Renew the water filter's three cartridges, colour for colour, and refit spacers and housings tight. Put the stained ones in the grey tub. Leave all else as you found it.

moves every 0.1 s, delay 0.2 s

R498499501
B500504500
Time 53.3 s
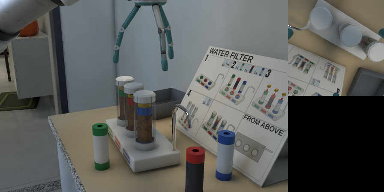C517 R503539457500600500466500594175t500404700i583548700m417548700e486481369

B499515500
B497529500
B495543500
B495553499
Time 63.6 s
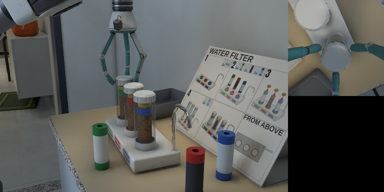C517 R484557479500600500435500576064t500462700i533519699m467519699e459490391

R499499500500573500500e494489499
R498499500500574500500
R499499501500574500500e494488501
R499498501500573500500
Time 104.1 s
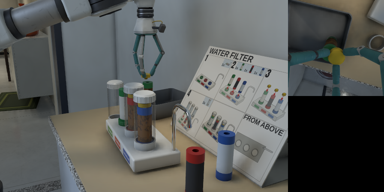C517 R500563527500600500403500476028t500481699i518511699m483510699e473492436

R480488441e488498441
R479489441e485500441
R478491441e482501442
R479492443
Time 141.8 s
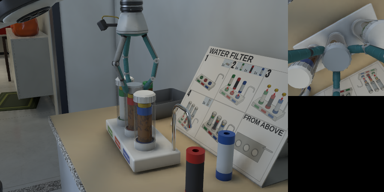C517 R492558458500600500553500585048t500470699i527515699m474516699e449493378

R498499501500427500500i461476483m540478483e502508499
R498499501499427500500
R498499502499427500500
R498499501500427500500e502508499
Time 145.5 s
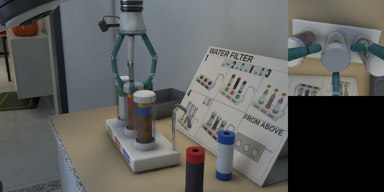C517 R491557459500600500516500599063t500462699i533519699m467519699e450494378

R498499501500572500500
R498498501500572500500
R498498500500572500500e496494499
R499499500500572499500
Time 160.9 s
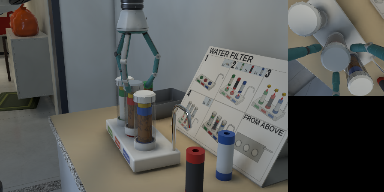C517 R492556458500600500559500419063t500462700i532519699m467519700e447485379

R499499500
hold
Rt500503500i498499500m503498500
R499499501500498500500t500505500i496498500m507496500
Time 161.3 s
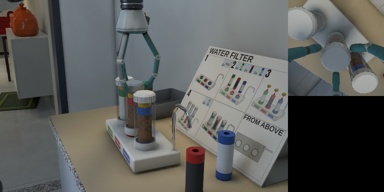C517 R492556458500600500556500417063t500462700i532519699m467519700e446485379

R499499501500495500500t500505500m504497500
R499498501500489500500t500505500i496497500m505497500
R499498501500481500500t500501500i496497500m501500500
R499498500500469500500t500502500i499499500m503499500
R498499500500458500500t500510497i490494497m512494496e502508497
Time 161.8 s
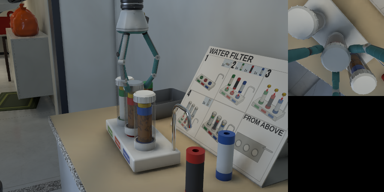C517 R492556458500600500563500422053t500467700i528517700m471516700e447486379

R498499501500446500500t500518495i480488494m522488493
R498498501500437500500t500523494i474484491m527485491e502509497
R499498501500432500500t500521494i474484491
R499498500500430500500e502509497
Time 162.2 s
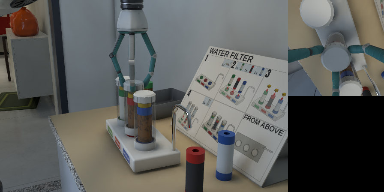C517 R492556458500600500590500456050t500468699i527516699m473515699e447487378

R499498500500430500500
R499498500500430500500
R499498501500430500500e503510498
R499498501500430500500
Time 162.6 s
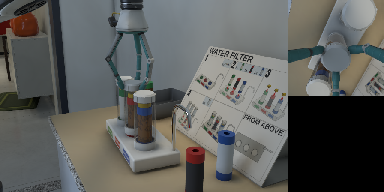C517 R492556458500600500588500547049t500469699i527516699m473516699e449491378

R499498501499430500500e503507500
R499498501499430500500
R498498501499430500500e502508498
R498498500500430500500
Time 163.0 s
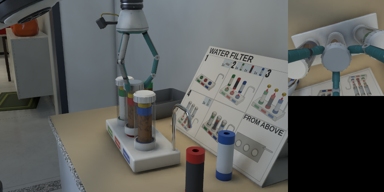C517 R492556458500600500523500597049t500469698i527516699m473516699e450494378

R498498500500430500500e501507498
R498498501500430500500
R498498501499430500500t500519495m526484491
R498498501499430500500e502507499
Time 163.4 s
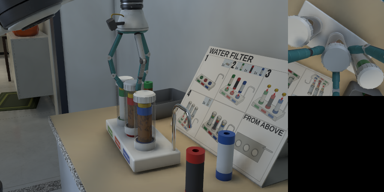C517 R492556458500600500442500581049t500469698i527517699m473516699e451496377

R499497500500430500500
R499496500500430500500e501505499
R499496500500430499500e501507498
R498496501500431499500e501505499
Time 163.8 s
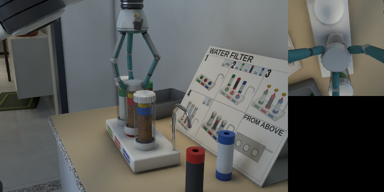C517 R492556458499600500400499509049t500469698i527516699m473515699e452498378

R498497501500439499500e501506499
R499497501500450500500
R499497501500468500500
hold
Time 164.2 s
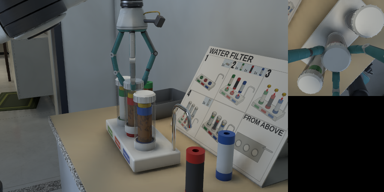C517 R492555458500600500424500435049t500469698i527516699m473515699e452500378

hold
hold
hold
R498491501t500517497i477486493m523485493
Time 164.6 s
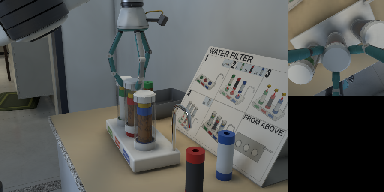C517 R492554458500600500439500421049t500469698i527516699m473515699e453500378

R498480501t500515497i479488494m520487494
R499462501t500514497i480488494m519487494
R499449501t500514497i482489495m518489495e499480508
R498440501t500513497i483490495e499475511
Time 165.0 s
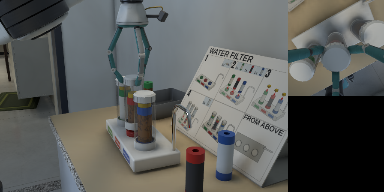C517 R492549458500600500438500421050t500468699i527516699m473515699e453498379

R497437501m517490495e499475512
R497441500m516490495e499477512
R497449499t500512498i484490496e499482510
R493462494e496486504
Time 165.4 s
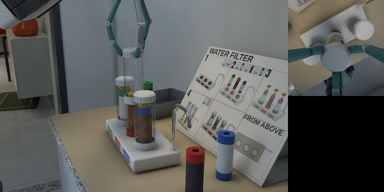C517 R492530458500600500438500421050t500468699i527516699m473515699e452491382

R487476487499501500500m516490496
R478494475499502500500i484491496m515490496
R471511465500503500500
R468528461500504500500
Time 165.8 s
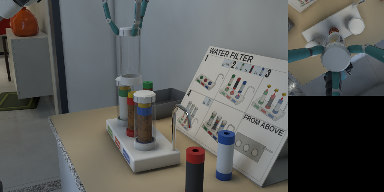C517 R488518454500600500438500422050t500468699i527516699m473515699e450486382

R469539462500505500500
R472548467500505500500
R476553472500505500500e471539465
R480557478500504501500e471537469
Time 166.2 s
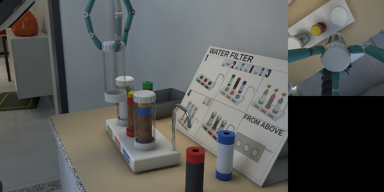C517 R478531440501600500433500425050t500468699i527516699m473515699e441498367

R484558484500504501500
R489556490500504500500
R493552494
R495544497
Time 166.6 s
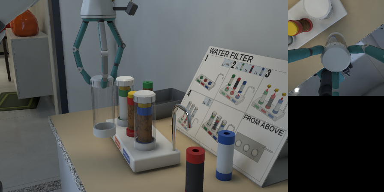C517 R472552434500600500430500429050t500468699i527516699m473515699e432510358

R497535499
R498524501
R499515501
hold
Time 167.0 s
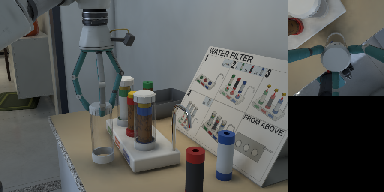C517 R471566433500600500429500430050t500468699i527516699m473515699e429516355

R499502501
hold
hold
R498499501500499500500t500509498i488493497m511493497
R499499501500498500500t500503499i496498499m504498499
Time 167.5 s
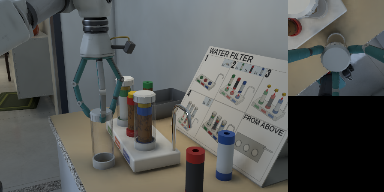C517 R472568433500600500429500430050t500468699i527516699m473515699e428517355

R499498501t500499500i501500500m499500500
R499496501t500499500i501501500m499501500
R498489501t500498500i501501500m499501500
R499480501t500498500i502501500m498501500
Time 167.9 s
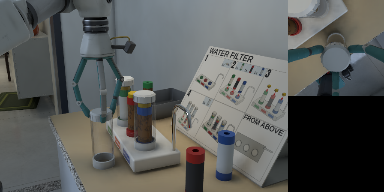C517 R472568433500600500430500429054t500466699i529517699m471516699e429517355

R502470505500503500500t500496500i504502500m496502500
R507465511499506500500m496502500
R516467523500513500500e524473520
R525473534500518500500m499501500e531471526
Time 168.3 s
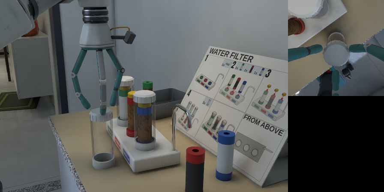C517 R473559434500600500428500431062t500462699i532519699m468518699e432513357

R530483542500522500500e534471531
R532492544500523500500i501500500
R532501543500521500500
R528507538500518499500
